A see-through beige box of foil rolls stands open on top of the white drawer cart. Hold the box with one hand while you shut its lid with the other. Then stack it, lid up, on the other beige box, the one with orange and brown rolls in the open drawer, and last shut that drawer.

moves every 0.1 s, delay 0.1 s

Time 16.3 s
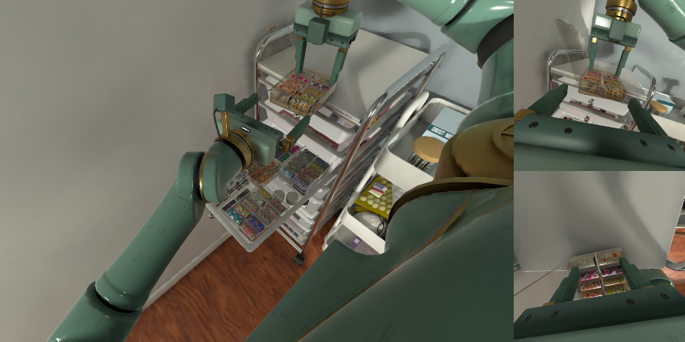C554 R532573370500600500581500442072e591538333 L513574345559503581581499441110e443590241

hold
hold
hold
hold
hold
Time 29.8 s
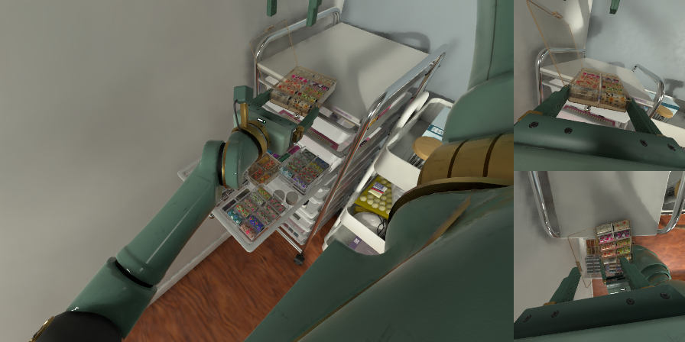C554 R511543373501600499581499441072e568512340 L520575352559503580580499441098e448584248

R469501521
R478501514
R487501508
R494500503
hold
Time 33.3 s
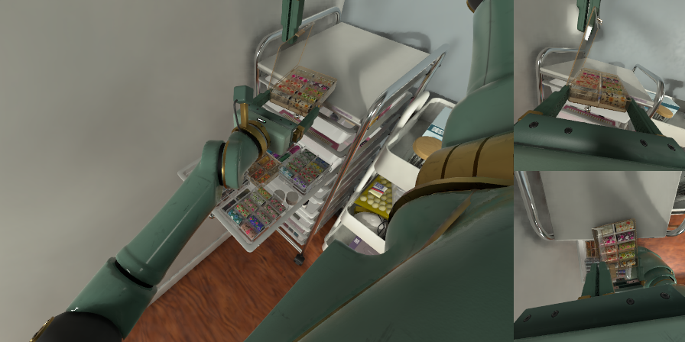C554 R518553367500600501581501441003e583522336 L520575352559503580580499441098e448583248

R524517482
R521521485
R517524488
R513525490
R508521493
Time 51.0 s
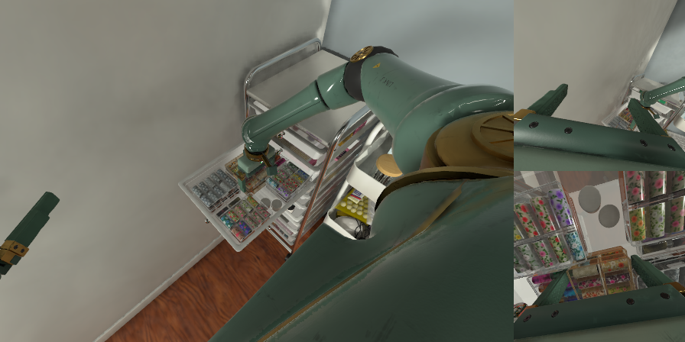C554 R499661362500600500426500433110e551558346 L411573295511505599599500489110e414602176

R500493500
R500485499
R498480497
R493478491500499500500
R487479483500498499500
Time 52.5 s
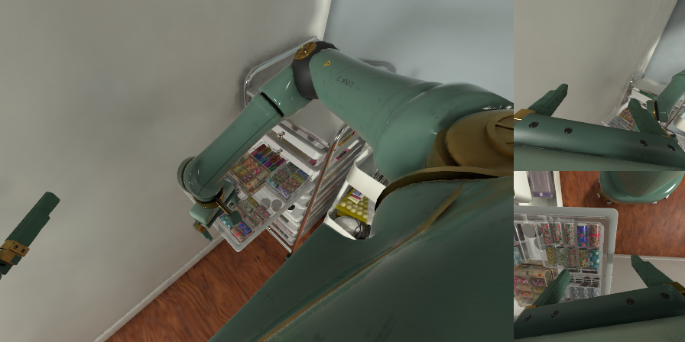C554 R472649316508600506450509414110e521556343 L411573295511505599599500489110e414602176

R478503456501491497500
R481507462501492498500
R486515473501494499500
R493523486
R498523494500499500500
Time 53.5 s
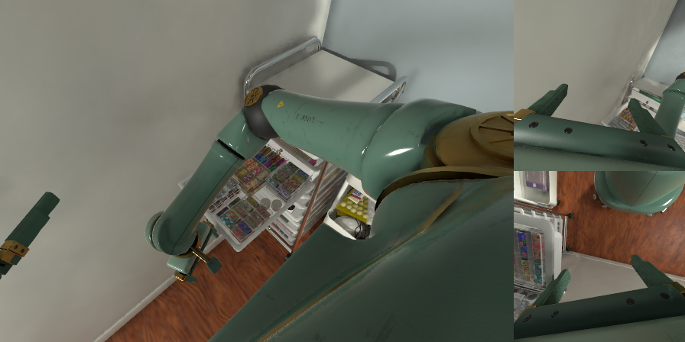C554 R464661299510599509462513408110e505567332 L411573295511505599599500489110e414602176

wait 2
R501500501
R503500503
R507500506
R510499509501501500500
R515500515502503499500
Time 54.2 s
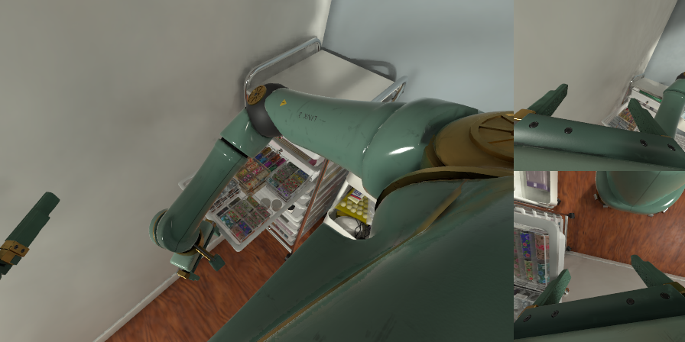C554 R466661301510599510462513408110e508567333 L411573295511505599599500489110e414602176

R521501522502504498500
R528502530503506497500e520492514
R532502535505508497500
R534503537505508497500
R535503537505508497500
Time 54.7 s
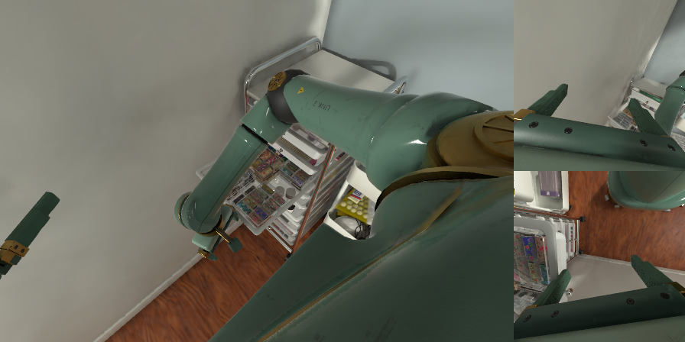C554 R480662317516598514453520414110e519563340 L411573295511505599599500489110e414602176

R534503537505508497500
R534503537506508497500e533501508
R533503536506508498500e533502506
R534503537506508498500
R533503536505508498500
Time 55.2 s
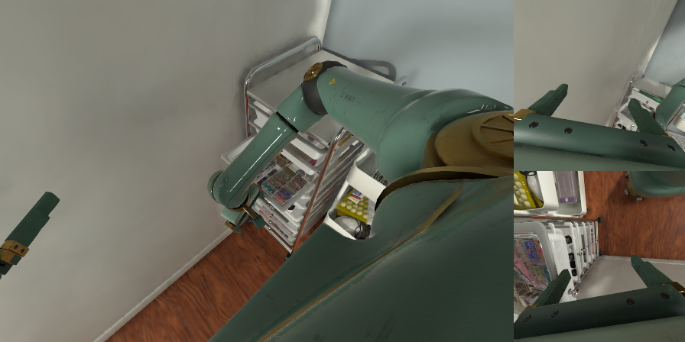C554 R498664336522595521442530424110e535563344 L411573295511505599599500489110e414602176

R532503535505508498500
R530503532505508498500
R526502528505506498500
R521501522504505499500e519503499
R517501517503504499500e517504499
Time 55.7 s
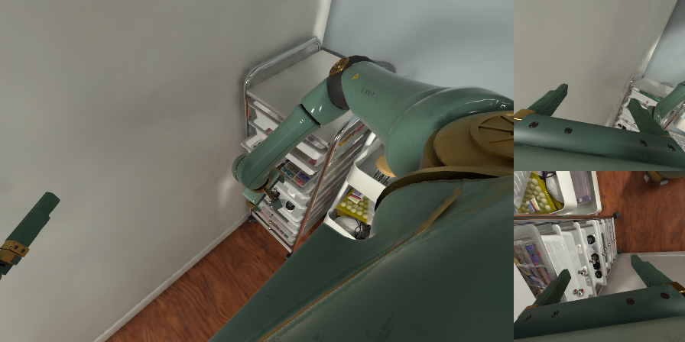C554 R512665352528592526435538434110e546562345 L411573295511505599599500489110e414602176

R512501512502503499500
R506500506
hold
R501499501
hold
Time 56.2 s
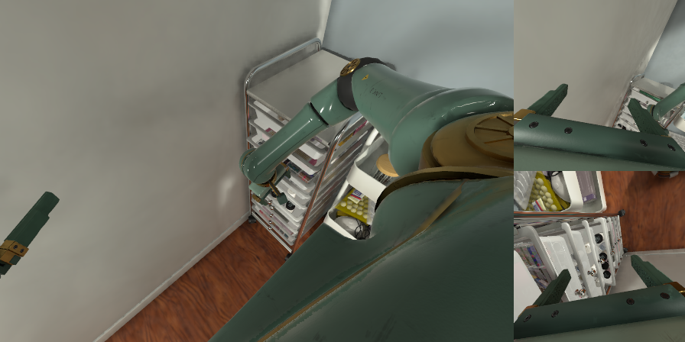C554 R515665356529592527433540437110e549562345 L411572295511505599599500489110e414602176

hold
hold
R502500501
R503500503
R504500503
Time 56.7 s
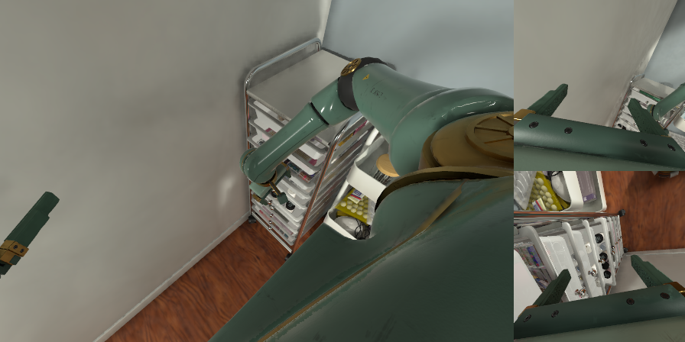C554 R516666356529592527433540437110e549562345 L411572295511505599599500489110e414602176

R504500503501501500500
R504500503
R504499503
R504499503
R504500504
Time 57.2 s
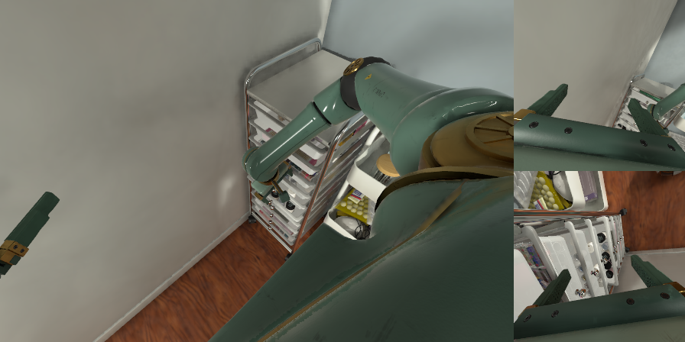C554 R518666358530592527433540438110e550562345 L411572295511505599599500489110e414602176

R505500504
R500500499
hold
hold
hold
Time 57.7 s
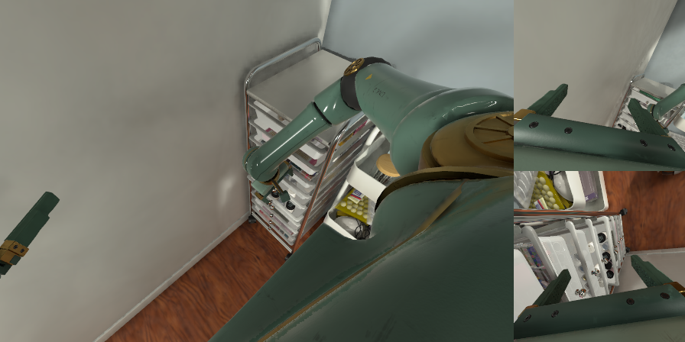C554 R517666358530592527433540438110e550562345 L411572295511505599599500489110e414602176

hold
R501499500
hold
hold
hold
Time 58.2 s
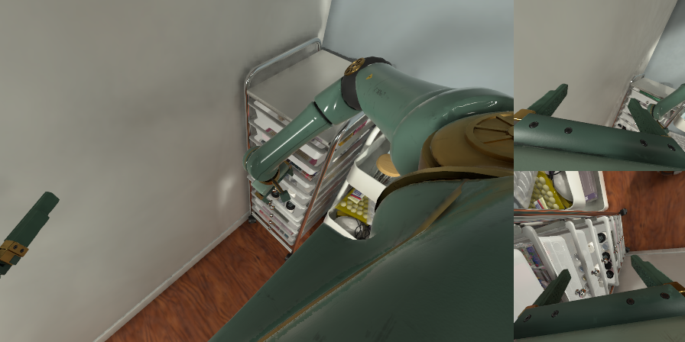C554 R518666358530592527433540438110e551562345 L411572295511505599599500489110e414602176

hold
hold
hold
hold
hold
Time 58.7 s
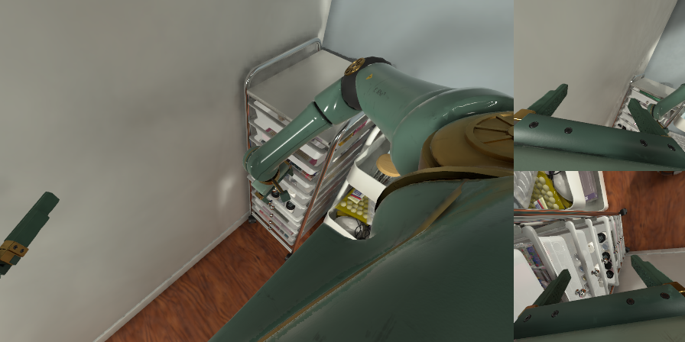C554 R518666358530592527433540438110e551562345 L411572295511505599599500489110e414602176

R496496495
R491493488
R482487478
R476483470
R473481467
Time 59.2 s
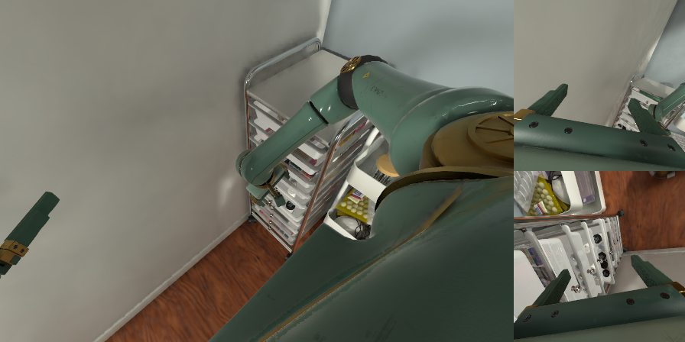C554 R511661349529592527433540438110e547561345 L411572295511505599599500489110e414602176

R475482468
R480486475
R487490484
R494495492
hold
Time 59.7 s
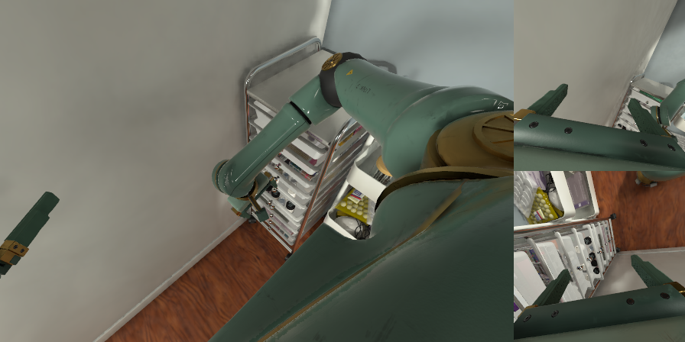C554 R502654338530591527433540438110e539560345 L411572295511505599599500489110e414602176

hold
hold
hold
hold
hold
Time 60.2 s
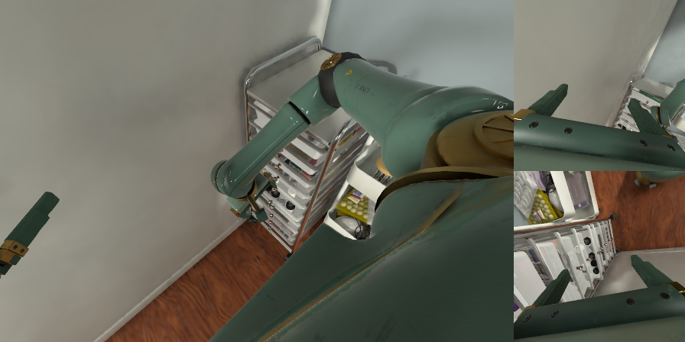C554 R502654338530592527433540438110e539560345 L411572295511505599599500489110e414602176

hold
hold
hold
hold
hold
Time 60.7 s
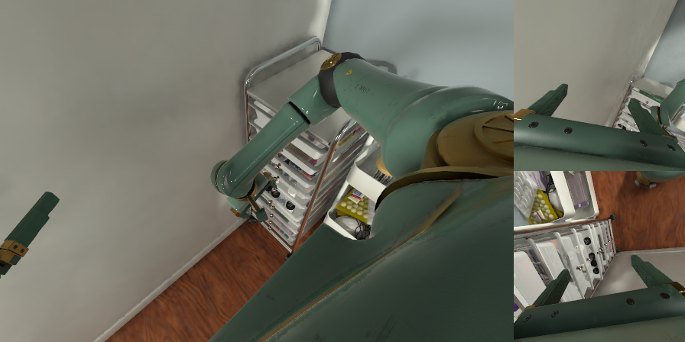C554 R502654338530592527433540438110e539560345 L411572295511505599599500489110e414602176

hold
hold
hold
hold
hold
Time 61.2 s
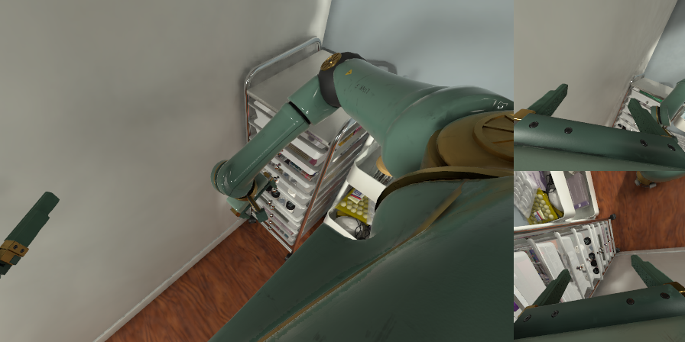C554 R502654338530592527433540438110e539560345 L411572295511505599599500489110e414602176

hold
hold
hold
hold
hold
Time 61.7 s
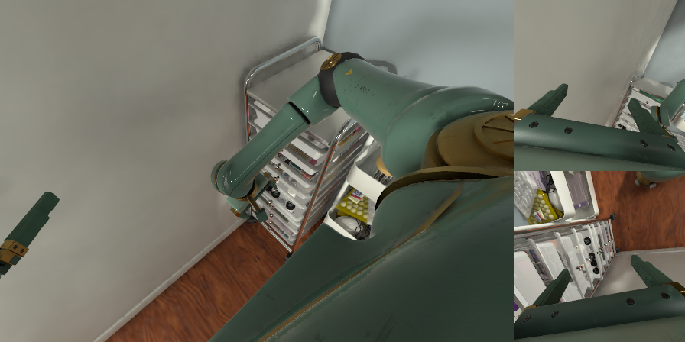C554 R502654338530592527433540438110e539560345 L411572295511505599599500489110e414602176

hold
hold
hold
hold
hold
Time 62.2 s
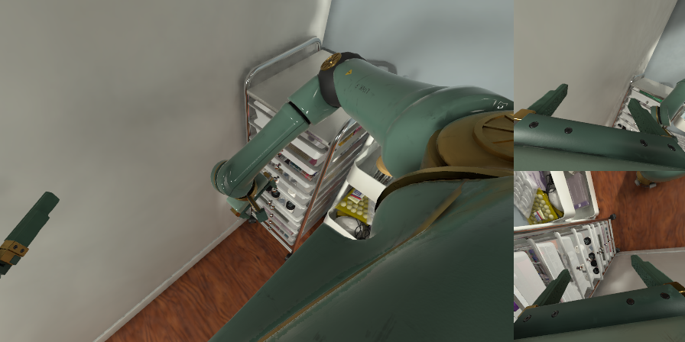C554 R502654338530592527433540438110e539560345 L411572295511505599599500489110e414602176

hold
hold
hold
hold
hold
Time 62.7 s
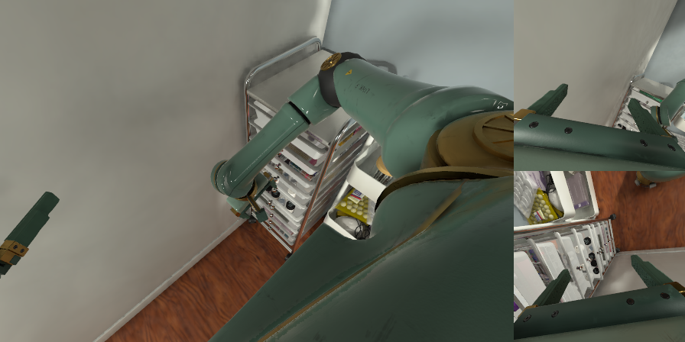C554 R502654338530592527433540438110e539560345 L411572295511505599599500489110e414602176

done
